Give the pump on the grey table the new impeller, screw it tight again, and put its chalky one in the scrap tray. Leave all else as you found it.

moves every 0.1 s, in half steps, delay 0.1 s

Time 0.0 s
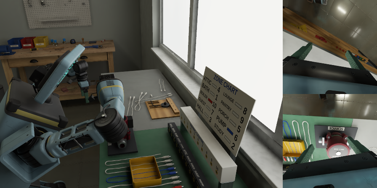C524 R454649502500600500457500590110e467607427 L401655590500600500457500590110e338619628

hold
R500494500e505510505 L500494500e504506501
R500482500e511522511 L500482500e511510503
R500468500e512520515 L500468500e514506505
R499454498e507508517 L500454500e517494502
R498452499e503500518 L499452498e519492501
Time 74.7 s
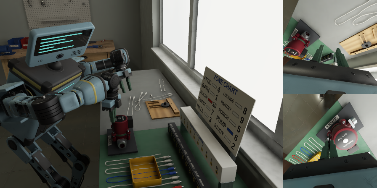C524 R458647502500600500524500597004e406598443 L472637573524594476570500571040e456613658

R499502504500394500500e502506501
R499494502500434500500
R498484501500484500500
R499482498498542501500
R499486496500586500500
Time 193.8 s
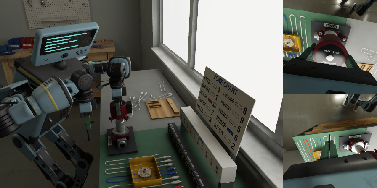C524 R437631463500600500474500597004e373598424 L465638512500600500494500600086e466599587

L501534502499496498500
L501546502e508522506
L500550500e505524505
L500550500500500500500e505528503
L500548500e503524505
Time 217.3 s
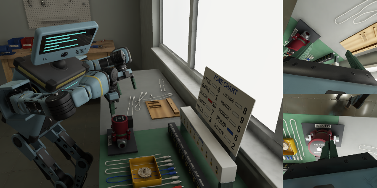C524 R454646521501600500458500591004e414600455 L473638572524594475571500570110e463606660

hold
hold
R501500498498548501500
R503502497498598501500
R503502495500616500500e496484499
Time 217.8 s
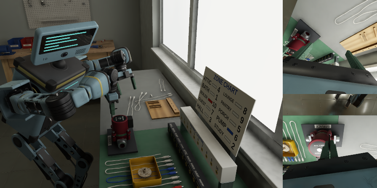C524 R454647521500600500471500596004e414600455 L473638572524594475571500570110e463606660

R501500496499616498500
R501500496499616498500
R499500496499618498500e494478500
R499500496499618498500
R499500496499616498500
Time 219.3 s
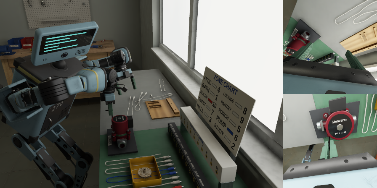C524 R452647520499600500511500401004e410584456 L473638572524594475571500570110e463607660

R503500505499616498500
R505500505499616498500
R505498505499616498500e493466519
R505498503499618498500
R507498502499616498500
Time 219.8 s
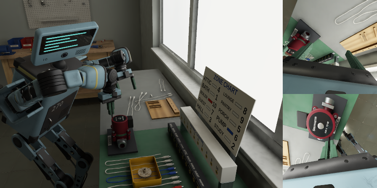C524 R452647522499600500416499446004e408576460 L473638572524594476571500570110e463607660

R507498502499608498500
R504490501499568498500
R502484501499516498500
R498488501500454500500
R496494499500406500500e504520484
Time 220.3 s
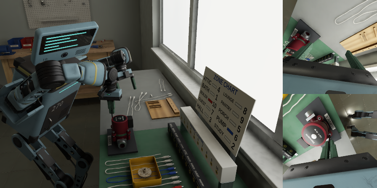C524 R453646522500600500401500515004e406570464 L473638572524594475571500570110e463607660

R495500497500386500500
R495500497500384500500
R495502495498384501500
R498502494498384501500e507526488
R498500494500384500500
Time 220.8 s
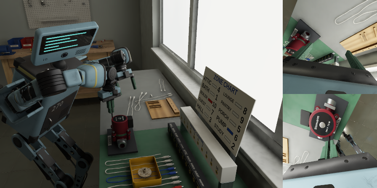C524 R452645521500600500434500425004e408578459 L473638572524594475571500570110e463607660

R501500496500384500500
R500502494500382500500
R503502495501382502500e506526490
R503500495500384500500
R503500497500384500500
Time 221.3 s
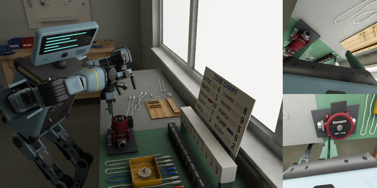C524 R452645520500600500538500408004e410585455 L473638572524594476571500570110e463607660

R503502497498384501500e508520500
R504502499500382500500
R504500501500382500500
R504500501500384500500e506518500
R504500501500384500500
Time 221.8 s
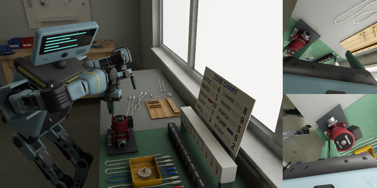C524 R453645519500600500600500493004e411592454 L473638572524594475571500570110e463607660

R505500503500382500500
R503502503499382502500
R502502506500384500500e508514506
R502500506500384500500
R501500504500384500500
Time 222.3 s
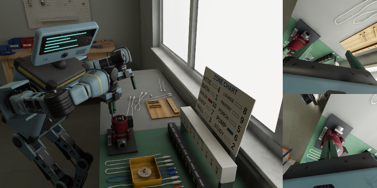C524 R454645520500600500551500586004e413597455 L473638572524594476571500570110e463607660

R499502504501382502500e505512503
R499500504500390500500
R499502502500432500500
R498506501500476500500
R500508500
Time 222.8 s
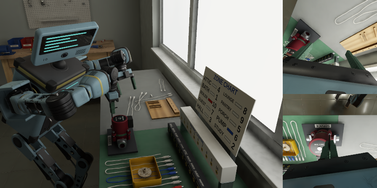C524 R454646521500600500460500592004e415600455 L473638572524594475571500570110e463607660

R500510500
hold
hold
hold
R501502498500548500500
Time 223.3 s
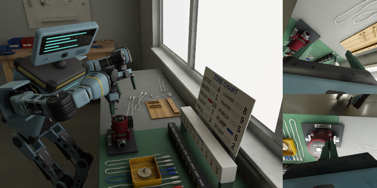C524 R454647521500600500458500591004e415601455 L473638572524594476571500570110e463607660

R503502495500598500500
R501502496500616500500e495486497
R501502496499616498500
R499502496499618498500
R499502496500618500500e493482496
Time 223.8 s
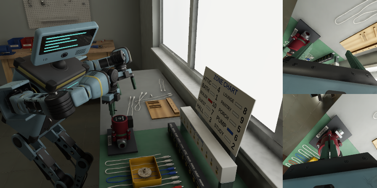C524 R454647520500600500546500589004e414599455 L473638572524594475571500570110e463607660

R499502496500616500500
R499500496499618498500
R498500499499616498500
R498500499499616498500e491476498
R498500501499616498500
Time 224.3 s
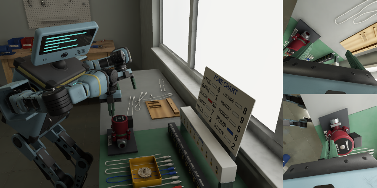C524 R453647520499600500600501499004e412595454 L473638572524594476571500570110e463607660

R498500501499618498500
R499500502499618498500
R499500502499616498500e493474504
R499500504499618498500
R501500504498618499500
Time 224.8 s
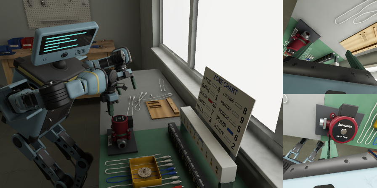C524 R452647520499600501543501410004e410589454 L473638572524594475571500570110e463607660

R503500505498616499500
R503500505499618498500e495472512
R503500503499618496500
R505500503499616498500
R505500503498616499500e494468518
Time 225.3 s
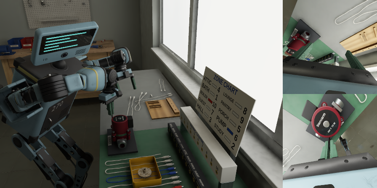C524 R452647521500600501438500421004e409582457 L473638572524594476571500570110e463607660

R507500502498616499500
R507500502499616498500
R507498502499610498500
R504490501499568498500
R502484501499516498500
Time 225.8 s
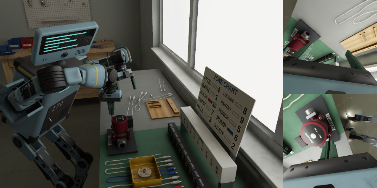C524 R453647522500600500401500513004e408574461 L473638572524594476571500570110e463607660

R500486500500454500500e497500495
R495494497500406500500
R495500497500386500500
R495502497500384500500
R497502497498384501500
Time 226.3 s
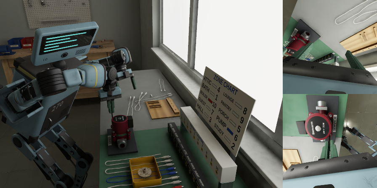C524 R453645522500600500414500449004e408577459 L473638572524594476571500570110e463607660

R498500494498384501500e505524488
R498500494500382500500
R499500496500384500500
R501502496500384500500
R503502495500384500500e504522491
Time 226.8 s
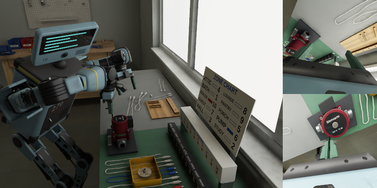C524 R452645520500600500506500400004e410585456 L473638572524594476571500570110e463607660

R503502495500384500500
R503500497498384501500
R504500499499384502500
R504500499500382500500e506520498
R504502499500382500500
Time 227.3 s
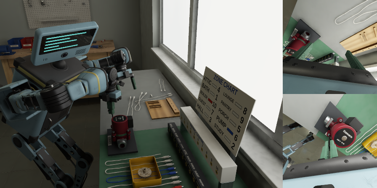C524 R453645520500600500592500460004e411591454 L473638572524594475571500570110e463607660

R504500501500382500500
R505500503501384502500e507514504
R503502503501384502500
R503502503500384500500
R503500503500382500500
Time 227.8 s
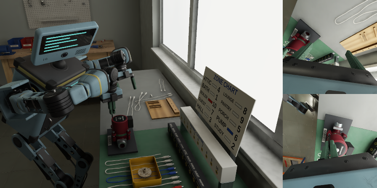C524 R454645520500600500576500565004e413596454 L473638572524594475571500570110e463607660

R501500504500384500500e505510505
R499500504500384500500
R499500504500382500500
R499502504500390500500
R499502502500432500500
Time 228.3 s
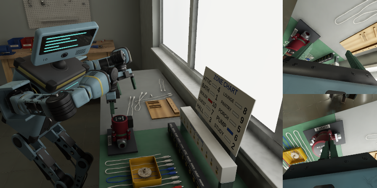C524 R454645521500600500477500597004e415601455 L473638572524594476571500570110e463607660

R500504500
R500508500
R500512500500500500500
hold
hold
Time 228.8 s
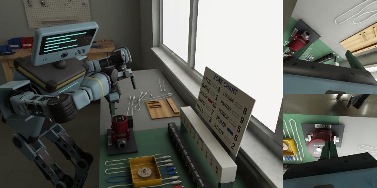C524 R454647521500600500458500591004e415603455 L473638572524594475571500570110e463607660

hold
R501502498500550500500e499490498
R501502496500598500500
R501502496500616500500
R501502496499616498500e495486497
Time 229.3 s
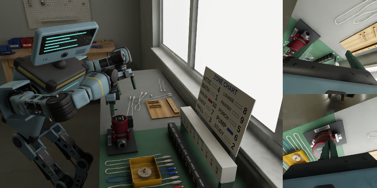C524 R454647521500600500504500600004e415601455 L473638572524594475571500570110e463607660

R501502496499616498500
R499500496500616500500
R499500496500616500500e493482496
R499500496499616498500
R498500499498618499500
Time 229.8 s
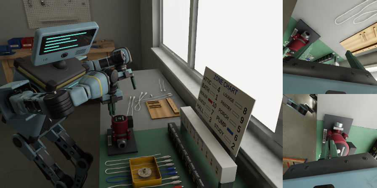C524 R454647520499600501591501542004e413598454 L473638572524594476571500570110e463607660

R498500499498618499500e494478500
R498500501499616498500
R498500501499618498500
R499500502499616498500
R499500502498618499500e493472504
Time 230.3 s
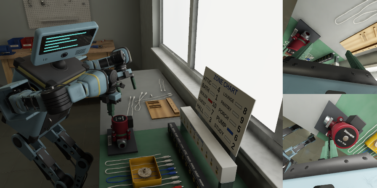C524 R452647520499600500578501437004e412593454 L473638572524594475571500570110e463607660

R499500504498618499500
R501500504499616496500
R501500504499616496500
R503500503499618498500e494472510
R503500505499618498500
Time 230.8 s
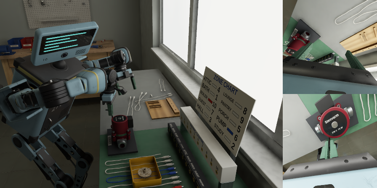C524 R452648521500600500479500402004e410587455 L473638572524594476571500570110e463607660

R505500505498618499500
R505500503499616498500
R505500503499616498500
R507498502499616498500e492466517
R507498502500610500500
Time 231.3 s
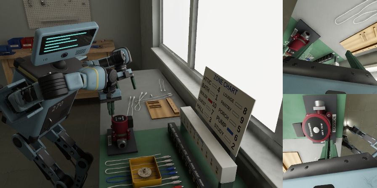C524 R453648522500600500403500475004e409580458 L473638572524594476571500570110e463607660

R504488501499568498500
R500480500499518498500
R498478501500470500500
R493482498500438500500
R486490487500424500500
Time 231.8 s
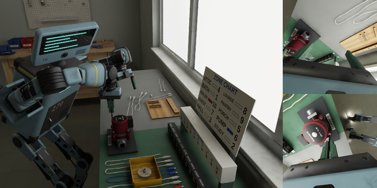C524 R453644522500600500400500500004e408575460 L473638572524594475571500570110e463607660

R481496474500422500500
R483500459500422500500
R488500445500422500500e476520455
R502500435501422502500e473522453
R517500431499422502500
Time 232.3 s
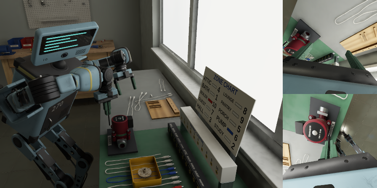C524 R449643512500600500426501432004e403581451 L473638572524594475571500570110e463607660

R539502438498422501500
R556502448500422500500
R568500467500422500500
R572500489499422498500
R565500510499422498500e537512538
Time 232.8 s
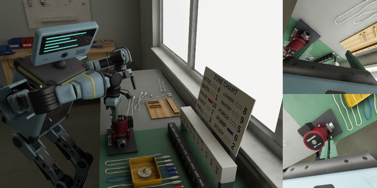C524 R463643498499600500491500400004e404589446 L473638572524594476571500570110e463607660

R555500521500422500500e536508542
R540500527499422498500e531506537
R526500526499422498500
R515500517500422500500
R506500507500428500500
